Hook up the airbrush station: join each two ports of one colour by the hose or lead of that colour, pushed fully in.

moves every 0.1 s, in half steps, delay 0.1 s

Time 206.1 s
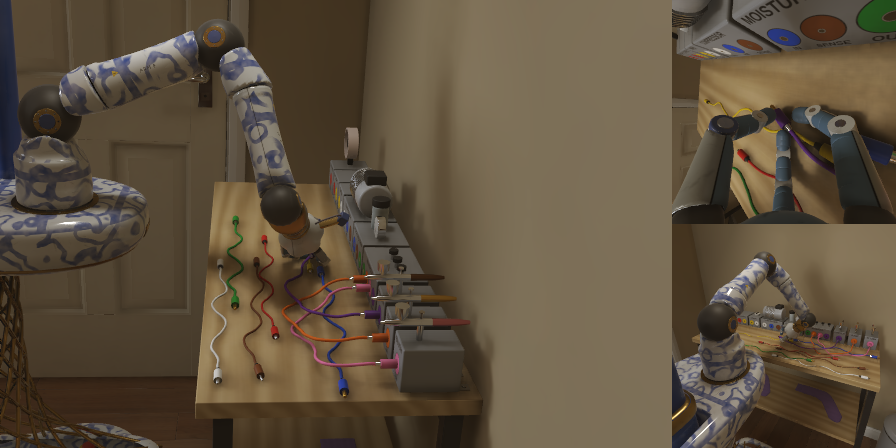C521 R499661632526564572478576439023t500481647i517509646m483509646e449559626

Ri504510502
R500504502i505511502
R501494506
R502488511500502500500i505511502
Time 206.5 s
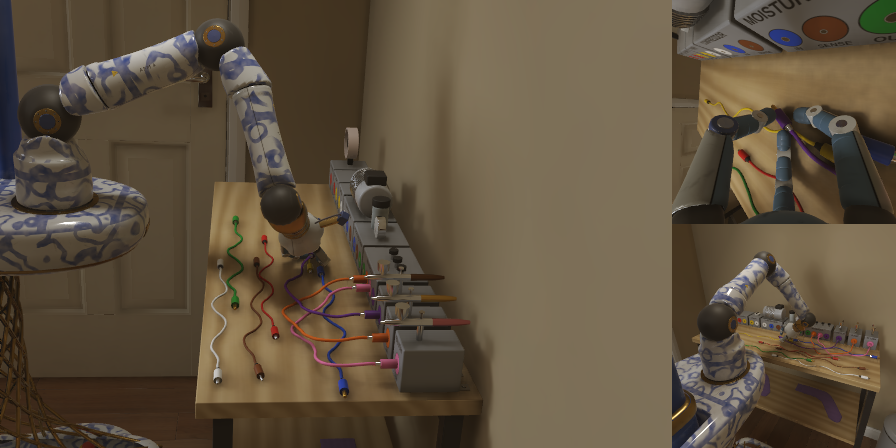C521 R499661633526564572478576439025t500481647i518512647m483510646e449558626

R500500508i505506502
R499516504i503497501
R500520500i500491500
Ri498490500
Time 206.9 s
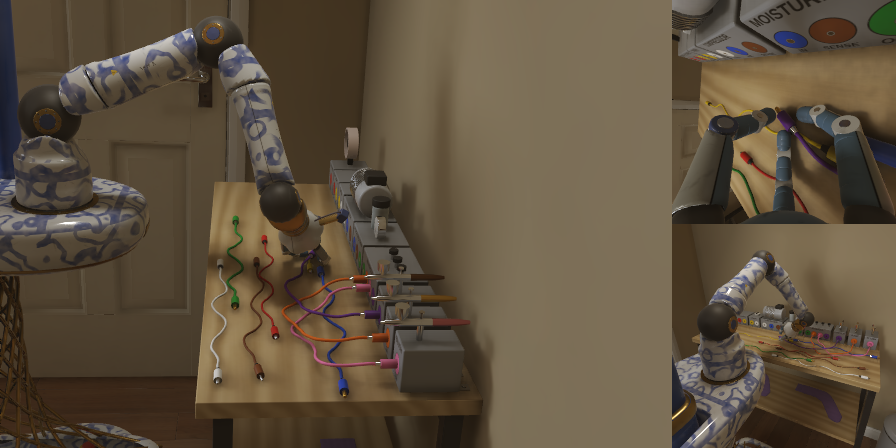C521 R499661634527564571478577440026t500481647i520512647m482509646e448557627

Ri497492499
Ri496498499
Ri489498499m510497501
Ri489499500
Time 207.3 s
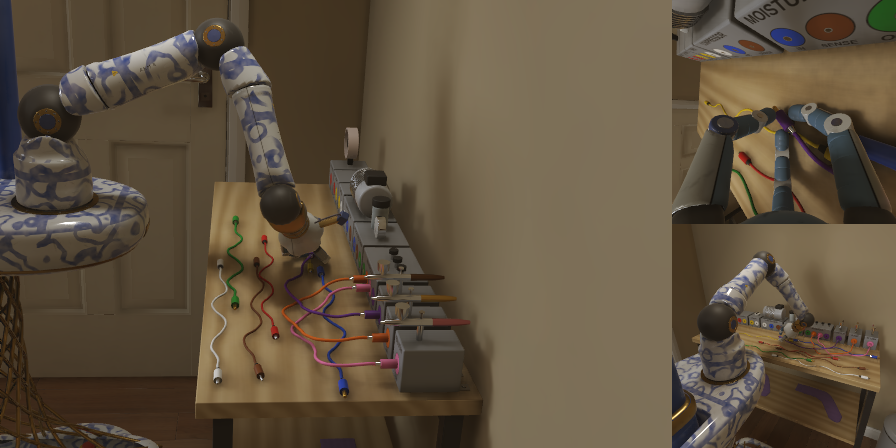C521 R499661634527564572478577440021t500481647i517505646m483507646e449558627

Ri492499500m510498500
Ri488499498m513499498
Ri483499496m518499496
Ri478499493m521501495
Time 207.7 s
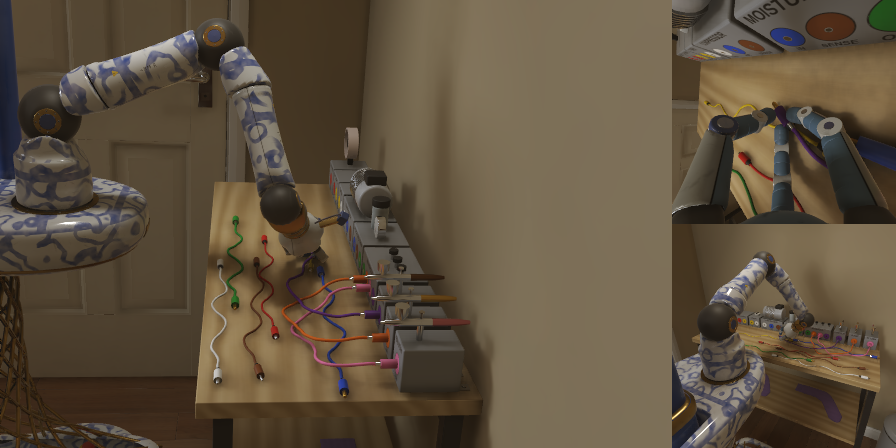C521 R499661634527564572478577440015t500481647i513504649m488503649e449558627

Ri473499488m525501490
Ri472499486m527502486
Rm526506488
hold
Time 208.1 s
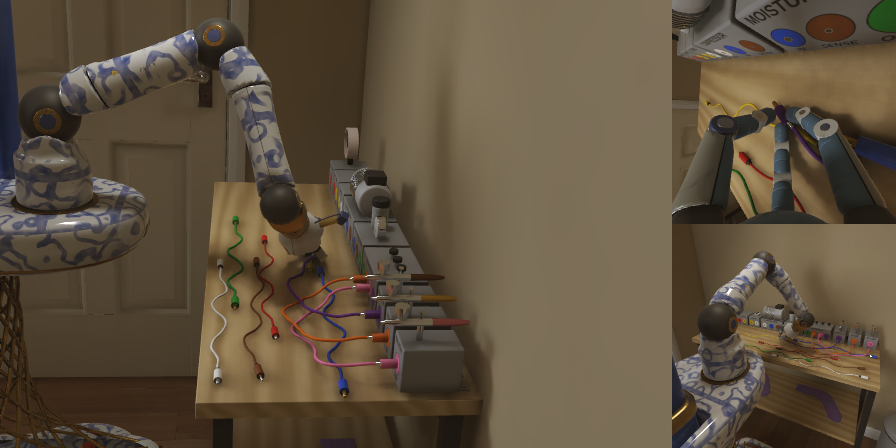C521 R499661634527564572478577440013t500481647i512504650m489503650e449558627

hold
R493500484
R487494466
R482482451
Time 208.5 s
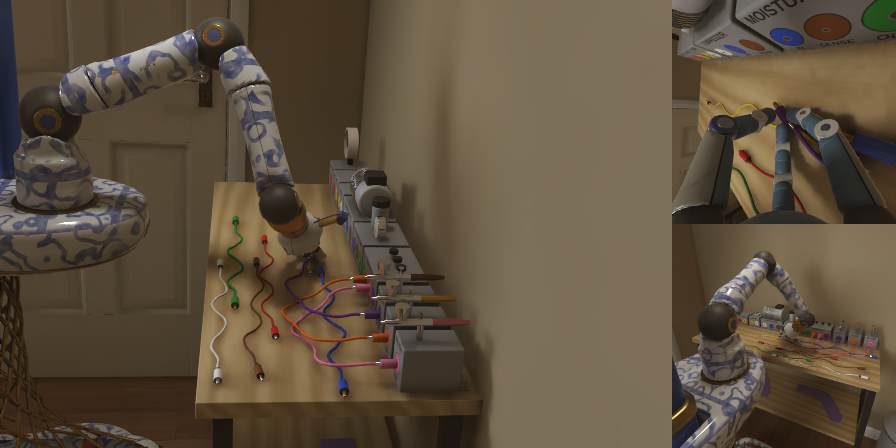C521 R498661632527564572478577440014t500481647i512505650m489506650e449558626

R482472449
R486472458
R490476471e491482492
R495486487502500500500
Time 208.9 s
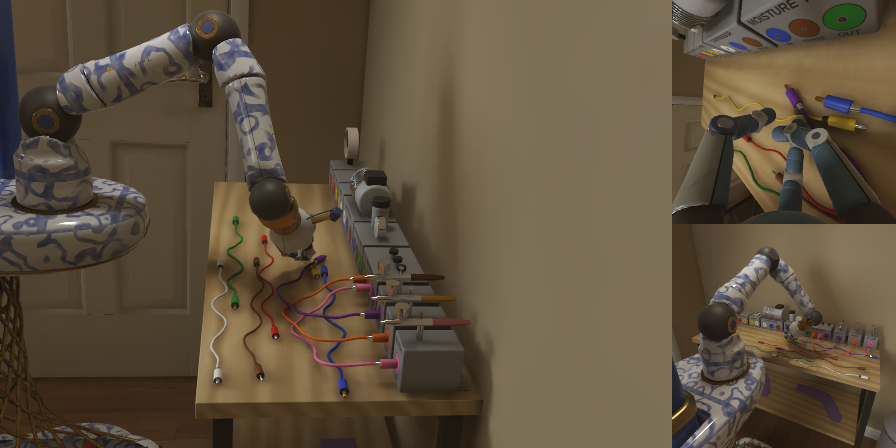C521 R495655622527564571478576440017t500481647i487499637m508515643e447554621

hold
hold
hold
R508516522
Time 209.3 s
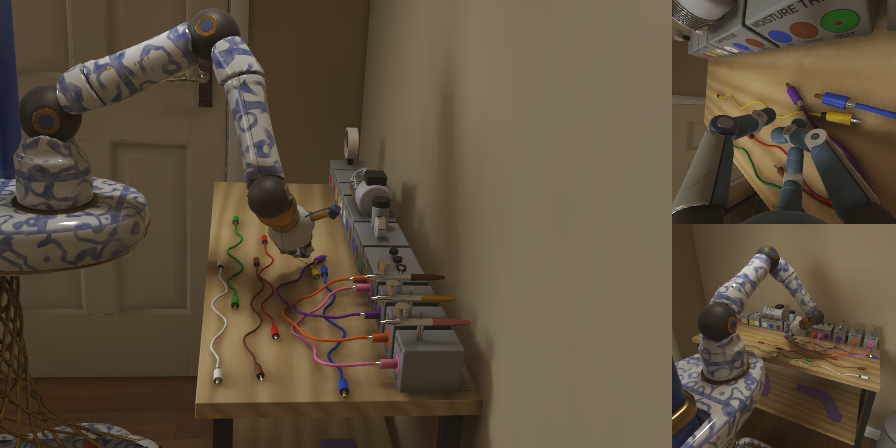C521 R495653621527564572478577440017t500481647i486499636m508515643e447553621

R516528542
R518530551
R517528546
R513522535
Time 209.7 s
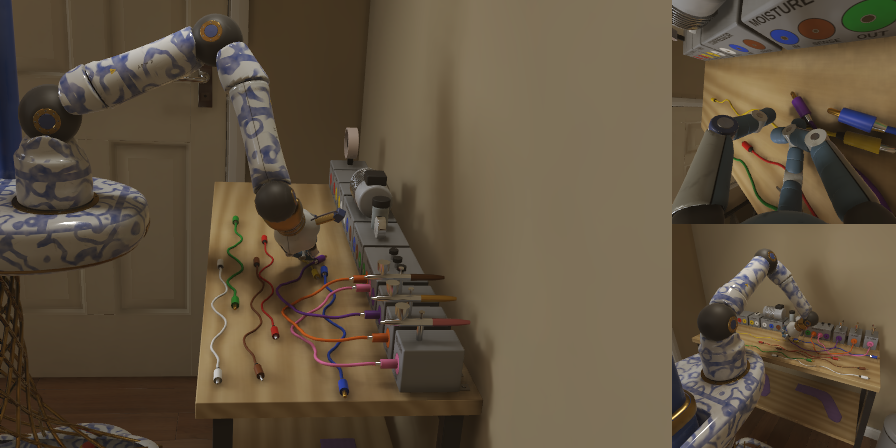C521 R498658630527564572478577440017t500481647i486499636m508515643e448556624

R510516522
R504508511
hold
hold
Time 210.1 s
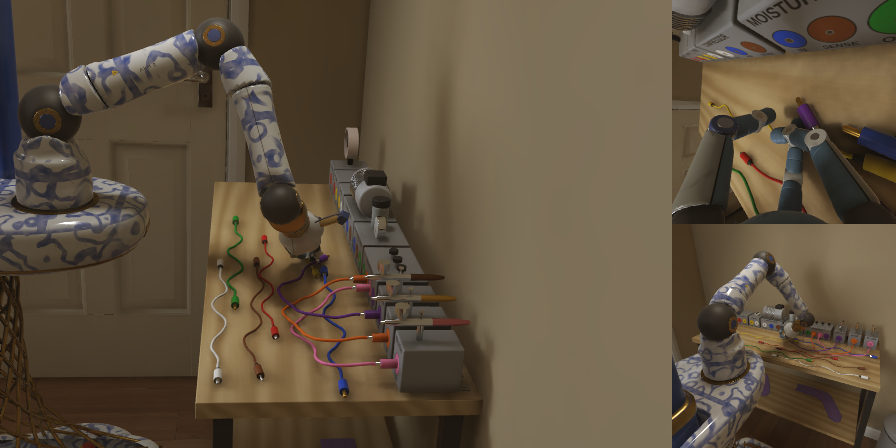C521 R499661634527564572478577440017t500481647i486499636m509514643e449558627

hold
Ri519504508m481492502
Ri516503505
Ri516504506m481495502
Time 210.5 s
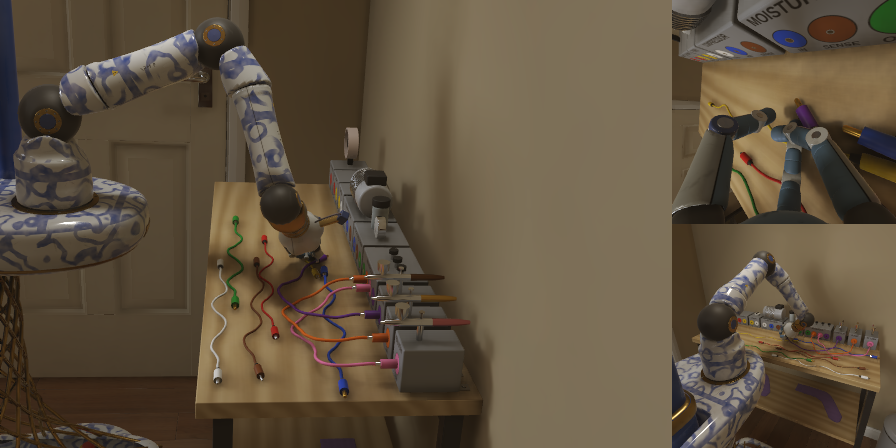C521 R499661634527564572478577440010t500481647i493498638m500511644e449558627

Ri516509506m486500502
Ri516512506
Ri515514506
Ri516519507
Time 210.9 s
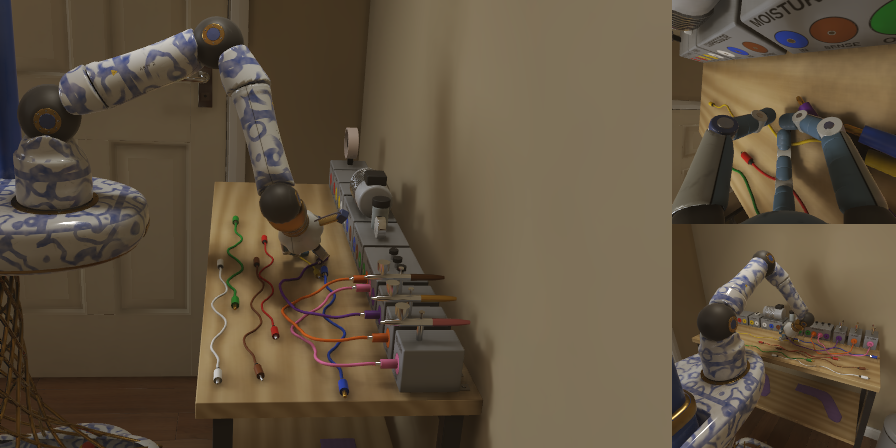C521 R499660634527564572478577440015t500481647i507500641m483510646e448558627

R500508500500500502500i516525508
Ri516530507
Ri515533506
Ri515533504
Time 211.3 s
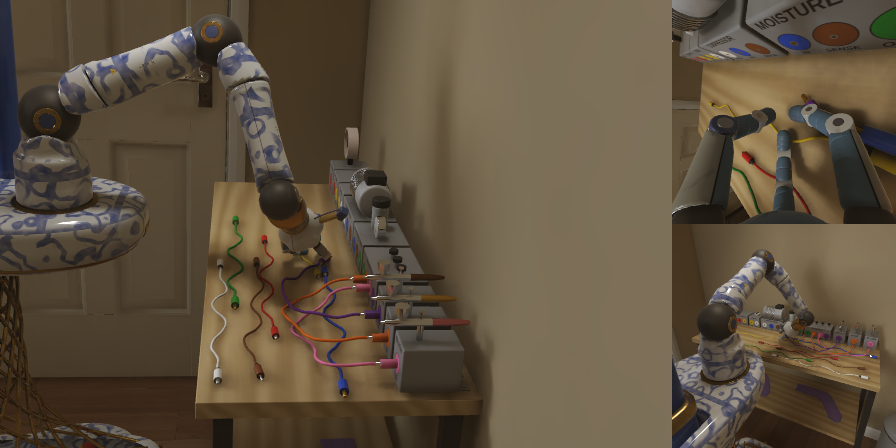C521 R499659634528564571479577439024t500480647i519506646m482510647e448557627

Ri515533503
R500514498
R500498492i511527503
R494480480
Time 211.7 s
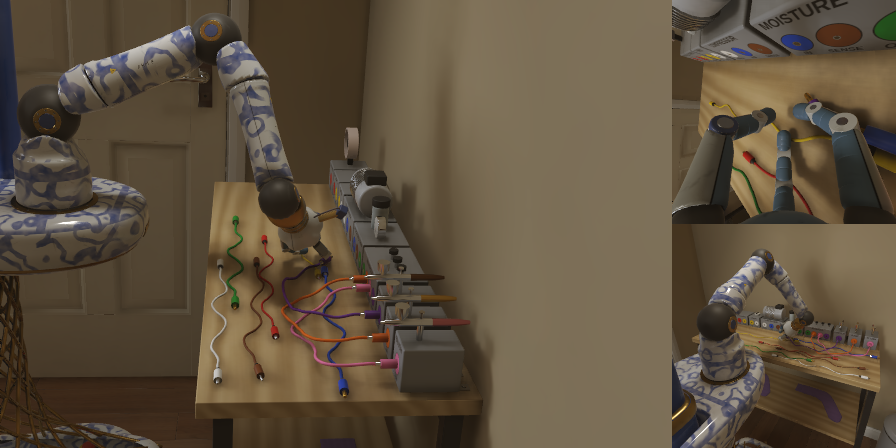C521 R499658634528564571479577439028t500480647i523510648m482510647e448556627

R488470463503504505500
R483466447502508502500
R482478449502508502500e489478483
R486492462
